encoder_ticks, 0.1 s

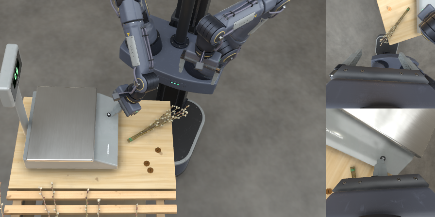R joints -34 45 -4 95 -49 64 91, 486 -88 88, 21 -43 -88, -55 -79 26, 0. L joints -35 3 -8 94 -17 92 28, 351 163 317, 0 0 -100, 0 -100 0, 110. Torso joints 536. Camera 1282 260 1423, -55 -11 -82, -37 92 12
1665,2558,2000,3133,1493,2780,3086,0,1651,2081,1961,3118,1850,3100,2365,110,536

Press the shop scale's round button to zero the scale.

1663,2559,2037,3088,1545,2771,3073,40,1651,2081,1960,3118,1850,3100,2365,110,536
